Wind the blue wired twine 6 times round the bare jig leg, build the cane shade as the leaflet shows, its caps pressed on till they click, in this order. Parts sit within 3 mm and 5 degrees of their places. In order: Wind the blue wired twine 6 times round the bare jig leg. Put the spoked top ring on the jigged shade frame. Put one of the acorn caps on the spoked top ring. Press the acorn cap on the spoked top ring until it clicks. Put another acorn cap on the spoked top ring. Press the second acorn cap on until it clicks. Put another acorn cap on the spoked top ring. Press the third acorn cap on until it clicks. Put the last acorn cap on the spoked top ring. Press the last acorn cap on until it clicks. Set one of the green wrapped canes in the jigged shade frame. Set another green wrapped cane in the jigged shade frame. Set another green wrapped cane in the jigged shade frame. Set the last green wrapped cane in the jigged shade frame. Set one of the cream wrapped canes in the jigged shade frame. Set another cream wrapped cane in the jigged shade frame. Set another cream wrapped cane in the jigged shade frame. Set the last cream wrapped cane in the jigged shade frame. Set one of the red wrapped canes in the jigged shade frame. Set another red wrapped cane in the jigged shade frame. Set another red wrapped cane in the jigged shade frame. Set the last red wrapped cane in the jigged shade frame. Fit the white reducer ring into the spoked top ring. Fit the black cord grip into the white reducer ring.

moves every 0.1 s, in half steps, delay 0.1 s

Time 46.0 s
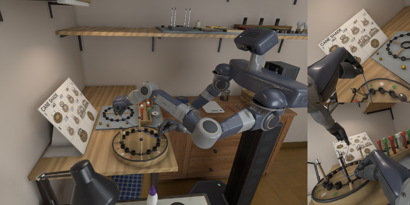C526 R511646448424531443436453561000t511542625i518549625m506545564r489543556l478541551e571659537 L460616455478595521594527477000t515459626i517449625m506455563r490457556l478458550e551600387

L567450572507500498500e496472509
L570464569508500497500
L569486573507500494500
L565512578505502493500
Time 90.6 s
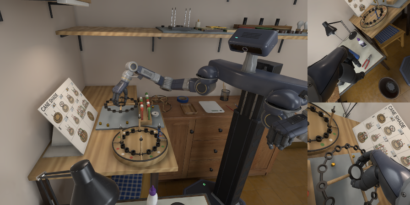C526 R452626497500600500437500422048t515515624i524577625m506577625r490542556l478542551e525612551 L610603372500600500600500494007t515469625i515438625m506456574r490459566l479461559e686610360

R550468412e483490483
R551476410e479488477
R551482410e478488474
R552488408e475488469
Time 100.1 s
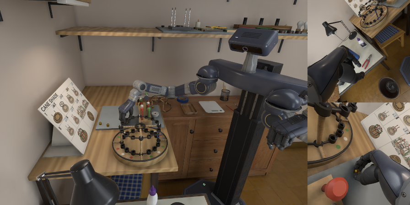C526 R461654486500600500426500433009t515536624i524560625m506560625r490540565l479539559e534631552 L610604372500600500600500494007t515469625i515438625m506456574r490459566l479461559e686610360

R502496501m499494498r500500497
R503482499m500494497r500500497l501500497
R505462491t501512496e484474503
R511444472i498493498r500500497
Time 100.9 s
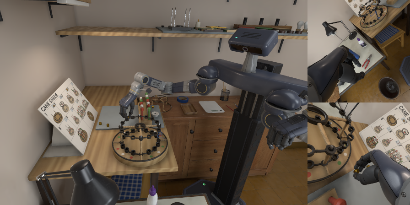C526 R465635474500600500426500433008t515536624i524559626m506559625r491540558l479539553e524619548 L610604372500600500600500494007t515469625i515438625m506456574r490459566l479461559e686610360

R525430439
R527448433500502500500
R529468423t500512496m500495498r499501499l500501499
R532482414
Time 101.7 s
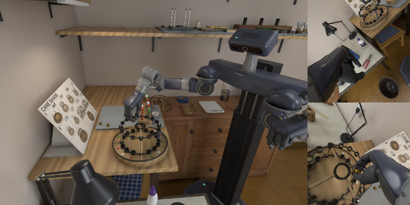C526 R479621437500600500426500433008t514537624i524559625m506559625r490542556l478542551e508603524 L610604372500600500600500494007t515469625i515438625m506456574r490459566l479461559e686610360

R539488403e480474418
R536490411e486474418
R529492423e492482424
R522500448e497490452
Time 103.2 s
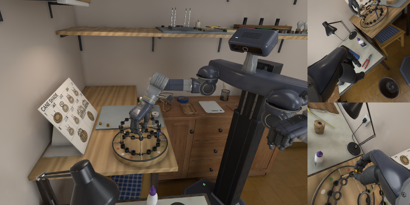C526 R487620413500600500426500433008t514537624i524559625m506559625r490543556l478542551e504598504 L610604372500600500600500494007t515469625i515438625m506456574r490459566l479461559e686610360

R501498503
R501498503500502500500
R503500503
R505504504
R504508506
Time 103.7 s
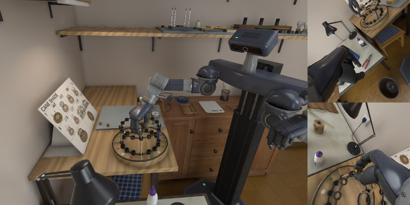C526 R488620413500600500425500434008t514537624i524559625m506559625r490543556l478542551e504598504 L610604372500600500600500494007t515469625i515438625m506456574r490459566l479461559e686610360

R502512505
R501514503
R501512503
R501508503
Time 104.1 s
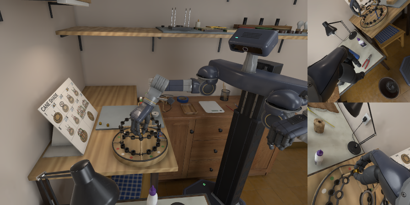C526 R488623413500600500425500434008t514537624i524559625m506559625r490543556l478542551e505600505 L610604372500600500600500494007t515469625i515438625m506456574r490459566l479461559e686610360

hold
hold
Rt501509498i499494498m500496499
Rt500503499i500498499m500499499
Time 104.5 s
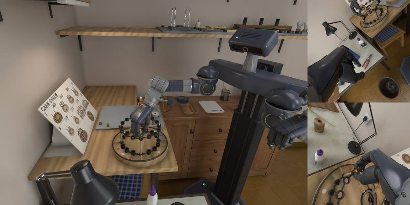C526 R488624413500600500425500434008t514537624i524559625m506559625r490543556l478542551e505600505 L610604372500600500600500494007t515469625i515438625m506456574r490459566l479461559e686610360

Rt500499500i500501500m500501500
Rt500498500i500503500m500502500
R501500503t500497500i500504500m500503500
Rt500496500i500505500m500504500
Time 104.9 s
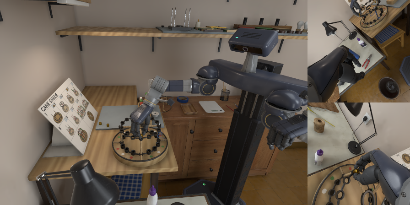C526 R488624413500600500425500434012t514534625i524561625m506561625r490543556l478542551e505601505 L610604372500600500600500494007t515469625i515438625m506456574r490459566l479461559e686610360

R501500503t500493500i500505500m500506500r500500503l500498504
Rt501495500m500504500r500499504l500499503
Rr500498507l501498506
Rr500499504
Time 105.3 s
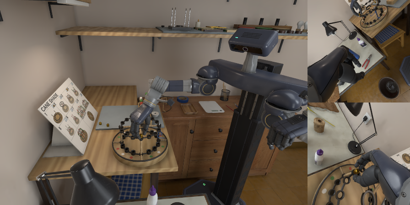C526 R488624413500600500425500434023t514528625i524566625m506566625r490542559l478540554e505601505 L610604372500600500600500494007t515469625i515438625m506456574r490459566l479461559e686610360

R501496503r500501504l500500503
R501482503r500500502l500500502
R498468499r500500502l500500502
R491472495
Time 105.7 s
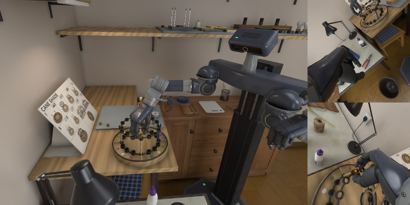C526 R488622413500600500425500434024t515528625i524566625m506567625r490542564l478540558e505599504 L610604372500600500600500494007t515469625i515438625m506456574r490459566l479461559e686610360

R485486488r500499501
R483498487r500499501l501500501
R485506490
R491512495r500500501
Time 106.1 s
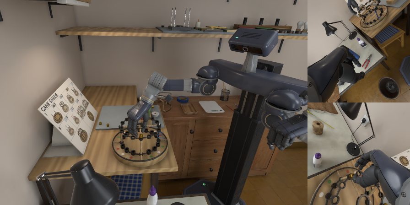C526 R485620410500600500425500434024t515528625i524566625m506567625r490541565l479539559e505598501 L610604372500600500600500494007t515469625i515438625m506456574r490459566l479461559e686610360

R498512499r500500501
R501514503
R500520504e500504506
hold
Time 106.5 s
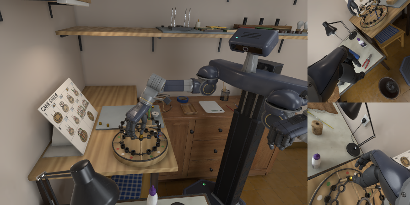C526 R484621409500600500425500434024t514527624i524566625m506567625r490540566l479539560e505598501 L611604372500600500600500494007t515469625i515438625m506456574r490459566l479461559e686610360

hold
hold
R499510504t501499500
R499500504
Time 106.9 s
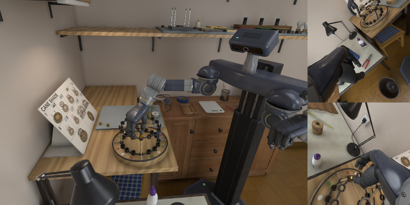C526 R484621410500600500425500434024t515528624i524566625m506567625r490540566l479539560e505598501 L611604372500600500600500494007t515469625i515438625m506456574r490459566l479461559e686610360

R499486502
R500472504
R494474517
R481488533500502500500
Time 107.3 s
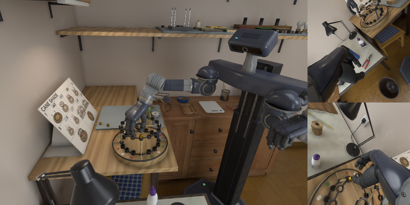C526 R483617410500600500425500434024t515527624i524566625m506567625r490540566l479539560e504596501 L610604372500600500600500494007t515469625i515438625m506456574r490459566l479461559e686610360

R462500554500506500500
R448506570500508500500e502510556
R443508579500508500500e506510564
R442508581500508500500e508516559
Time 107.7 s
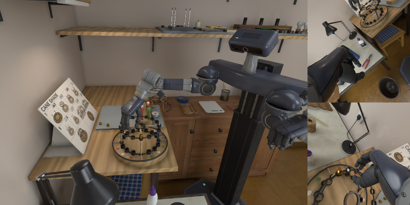C526 R474618422500600500422500437024t515527624i524566625m506567625r490540566l479539560e505598512 L610604372500600500600500494007t515469625i515438625m506456574r490459566l479461559e686610360

R443510579500508500500e510520553
R443516579500508500500e511520549
R445524578500508500500e514520552
R446534576500508500500e515522546
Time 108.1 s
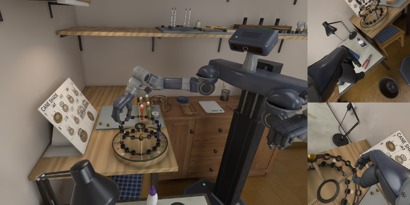C526 R461621440500600500419500442024t515527624i524566625m506567625r490540566l479539560e508602524 L610604372500600500600500494007t515469625i515438625m506456574r490459566l479461559e686610360

R447538574500508500500
R447542572499508502500
R448544570499508502500
R450544571500508500500e514522525
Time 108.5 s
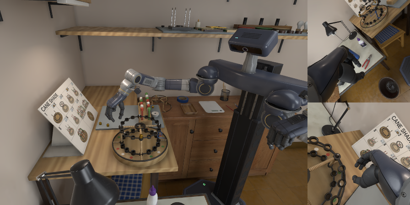C526 R449630456500600500415500447024t515527624i524566625m506567625r490540566l479539560e511609532 L610603372500600500600500494007t515469625i515438625m506456574r490459566l479461559e686610360

R449542573500508500500e513518522
R448542570499508502500e513520518
R453542563501506503500e510518512
R460536555502506501500e506512507
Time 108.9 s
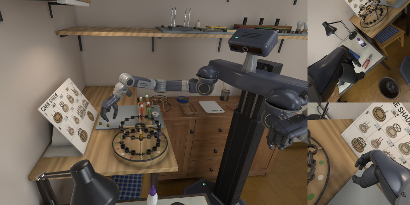C526 R437640471500600499412500452024t515527624i524566625m506567625r490540566l479539560e514613536 L610603372500600500600500494007t515469625i515438625m506456574r490459566l479461559e686610360

R475532538
R488528521
R496516509499502502500
hold
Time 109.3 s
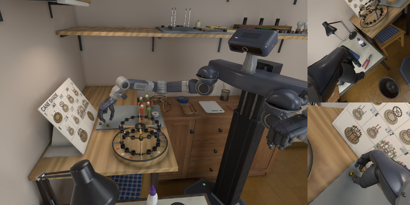C526 R432647478500600500411500454024t515527624i524566625m506567625r490540566l479539560e515616536 L610604372500600500600500494007t515469625i515438625m506456574r490459566l479461559e686610360

hold
hold
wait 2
R503498499
hold
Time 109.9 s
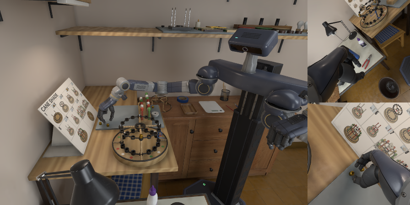C526 R432647478500600500411500455024t515527624i524566625m506567625r490540566l479539560e515616537 L610604372500600500600500494007t515469625i515438625m506456574r490459566l479461559e686610360

R503498499
hold
hold
hold
R502514501
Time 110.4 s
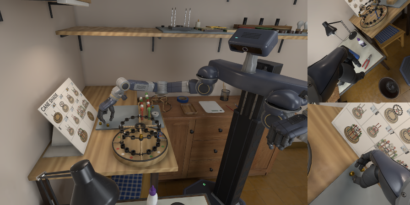C526 R432647478500600500411500455024t515527624i524566625m506567625r490540566l479539560e515616536 L610604372500600500600500494007t515469625i515438625m506456574r490459566l479461559e686610360

R501528503
R501532503
R501526503
R502514501
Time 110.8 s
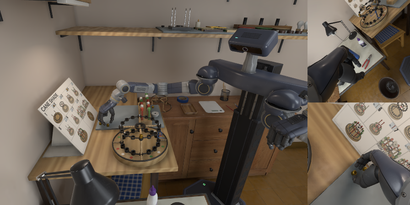C526 R432653478500600500411500455024t515527624i524566625m506567625r490540566l479539560e516619536 L610604372500600500600500494007t515469625i515438625m506456574r490459566l479461559e686610360

R502504501
hold
hold
Rt500503500i500496500m500496500
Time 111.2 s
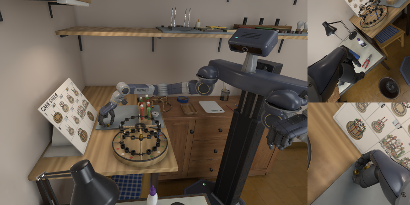C526 R432654478500600500411500455024t515527624i524566625m506567625r490540566l479539560e516620536 L610604372500600500600500494007t515469625i515438625m506456574r490459566l479461559e686610360

R502500501t500504500i500495500
R502502501i500495500m500496500
Rt499504500i500495500m500495500
Rt499503500i500495500
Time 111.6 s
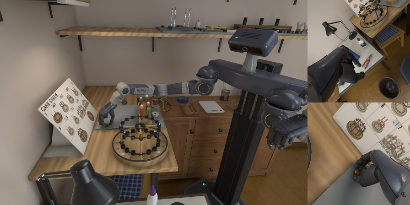C526 R432655478500600500411500455015t515531624i524561625m506562625r490540566l479539560e516620536 L610604372500600500600500494007t515469625i515438625m506456574r490459566l479461559e686610360

Rt500504500i500495500m500495500
Rt500504500i500494500m500495500
Rt500499500i499499500m500495500
Rt500502499i499498499m500499499
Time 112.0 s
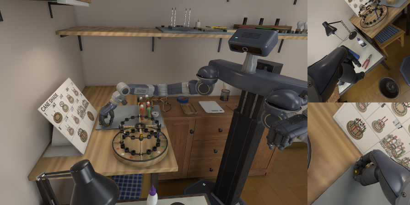C526 R432655478500600500411500455010t515532625i524557626m506557626r490540566l479539560e516620536 L610604372500600500600500494007t515469625i515438625m506456574r490459566l479461559e686610360

R504496501t501508497i499496498m500498498r500500498l500500499
R504484500t501514496i499494498m500498498r500500497l500500497
R506468496t501510498i499496499
R514460480t501509498i499495499r500500497e491476496
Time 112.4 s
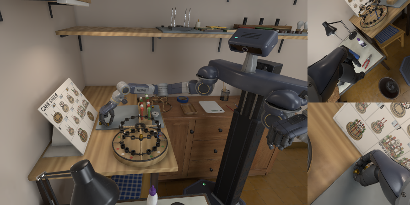C526 R433651478500600500411500455008t515534624i524557626m506557625r490540564l479540557e516619536 L610604372500600500600500494007t515469625i515438625m506456574r490459566l479461559e686610360

R525458462i499494498m500496498r500500497l501500498e489474494
R538454446l501501498e487476489
R545448438r500500497l501501498
R547444432500502500500t501510497r500500497l500500498
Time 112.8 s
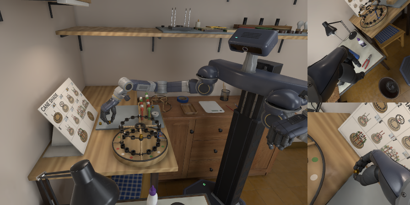C526 R440641467500600500411500455008t515534624i524556626m506557625r490540561l479540555e514613534 L610604372500600500600500494007t515469625i515438625m506456574r490459566l479461559e686610360

R545440431t502511497i498494498l500500498
R545442431t502512496m499495498r500501497l500500498
R547444432l500501498e480460463
R547446432e481460459
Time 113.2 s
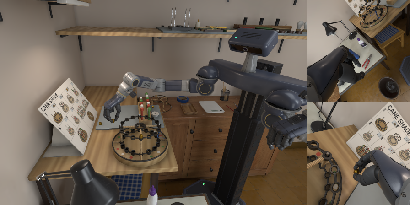C526 R450629451500600500410499456007t515535624i524557626m506557625r491541557l479540552e509606527 L610604372500600500600500494007t515469625i515438625m506456574r490459566l479461559e686610360

R547450432501502498500e482464451
R543458437i498493497r499501499l500501499e485466454
R538468444
R527486463
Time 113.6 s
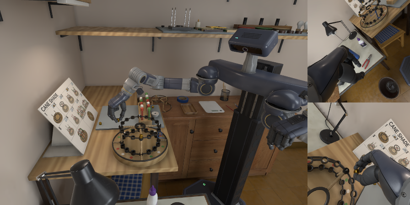C526 R459620437500600500410500457007t515535624i523557626m506557625r490542556l478542551e506599517 L610604372500600500600500494007t515469625i515438625m506456574r490459566l479461559e686610360

R515500482
R506504496
hold
hold
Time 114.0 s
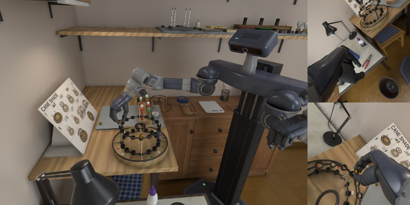C526 R461620434500600500410500456007t515535624i523557625m506557625r490542556l478542551e506599515 L610604372500600500600500494007t515469625i515438625m506456574r490459566l479461559e686610360

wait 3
R500500504
hold
hold
Rt500511496r500501500
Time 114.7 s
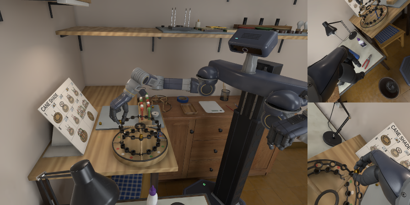C526 R460620434500600500410500456007t515535624i523557625m506557625r490542556l478542551e506599515 L610604372500600500600500494007t515469625i515438625m506456574r490459566l479461559e686610360

hold
hold
R506502502
R507506503
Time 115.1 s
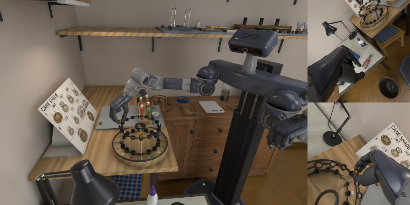C526 R461620434500600500410500456007t514535624i523557625m505557625r490543556l478542551e506599515 L610604372500600500600500494007t515469625i515438625m506456574r490459566l479461559e686610360

R506510502
R504512501
R502514501
R502512501
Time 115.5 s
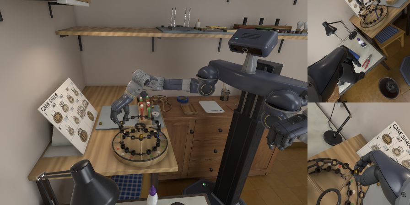C526 R461623434500600500410500456007t514535624i523557625m505557625r490543556l478542551e506601516 L610604372500600500600500494007t515469625i515438625m506456574r490459566l479461559e686610360

R501508503
hold
hold
hold
Rt501506499i500497499m500498499
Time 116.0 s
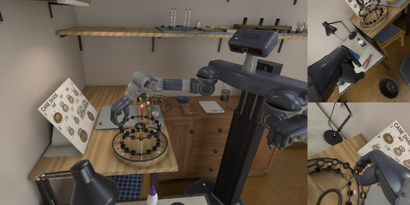C526 R461624434500600500410500456007t514535624i523557625m505557625r490543556l478542551e506602516 L610604372500600500600500494007t515469625i515438625m506456574r490459566l479461559e686610360

Rt500499500i500499500m500499500
Rt500498500i500502500m500501500
Rt500497500i499503500m500503500
Rt500497500i500504500m500504500
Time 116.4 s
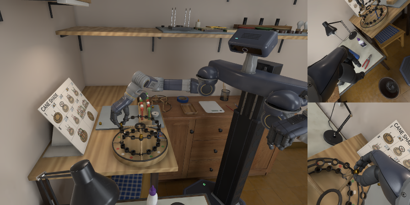C526 R461624434500600500410500456011t514532624i523559626m505559625r490543556l478542551e506602516 L610604372500600500600500494007t515469625i515438625m506456574r490459566l479461559e686610360

Rt500495500i500508500m500507500r500499502l500499501
Rt501496500r500499504l500500503
Ri500504500m501504500l500499504
Rr500499507l500499503
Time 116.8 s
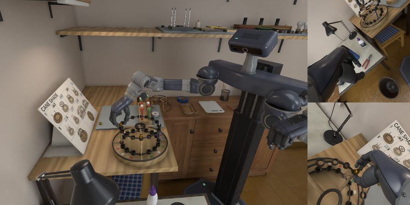C526 R461624434500600500410500456023t514528624i523566626m506565625r490542559l478541554e506602516 L610604372500600500600500494007t515469625i515438625m506456574r490459566l479461559e686610360

Rr500499505l501498505
R502490501r500499505
R502472501l501499503
R496468499l500500502
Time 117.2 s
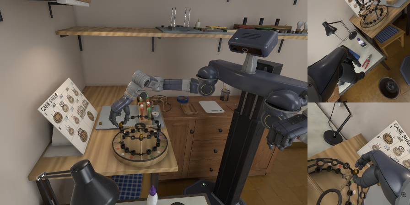C526 R461622434500600500410500456023t514528624i523566626m506566625r490540565l479539558e506601516 L610604372500600500600500494007t515469625i515438625m506456574r490459566l479461559e686610360

R485478494l500500501
R479494494
R481502495
R487508495499500502500e500496496
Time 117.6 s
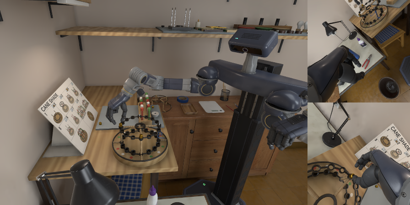C526 R457619432501600500410501456023t514528624i523566626m506566625r490540566l479539559e505599512 L610604372500600500600500494007t515469625i515438625m506456574r490459566l479461559e686610360

R494512500
R500514504
R503516503t500500501
R499518502
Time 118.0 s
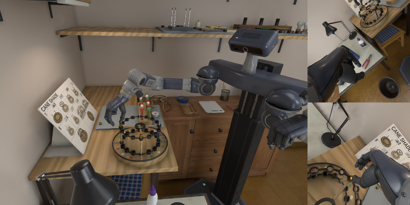C526 R457621432500600500410499456023t515528624i523566626m506566625r490540566l479539559e505599513 L611604372500600500600500494007t515469625i515438625m506456574r490459566l479461559e686610360

hold
Rt501498501
hold
hold
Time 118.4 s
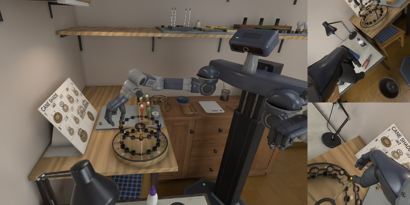C526 R457621432500600500410500456023t515528624i523566626m506566625r490540566l479539559e505599512 L611604372500600500600500494007t515469625i515438625m506456574r490459566l479461559e686610360

R500510504
R500500504
R499486502t501498501
R500472504
R496480516
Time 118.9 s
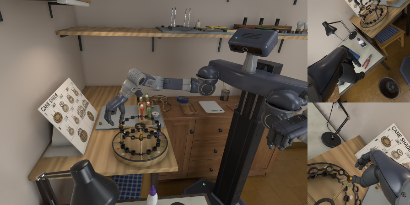C526 R456619432500600500410500456024t516527625i523566626m506566625r490540566l479539559e505597512 L610604372500600500600500494007t515469625i515438625m506456574r490459566l479461559e686610360

R484500530500502500500t499501499
R467520547500504500500
R453532563500504500500e509522540
R447538572500504500500e510520542
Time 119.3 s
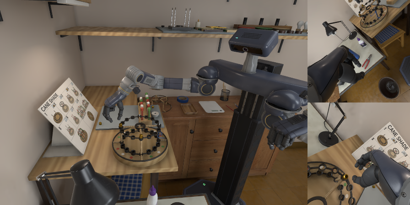C526 R451620440500600500409500458024t515527624i523566626m506566625r490540566l479539559e506600518 L610604372500600500600500494007t515469625i515438625m506456574r490459566l479461559e686610360

R449540573500504500500e511524538
R451540573500504500500e513528535
R451538573499504502500e510522530
R449538573499506502500
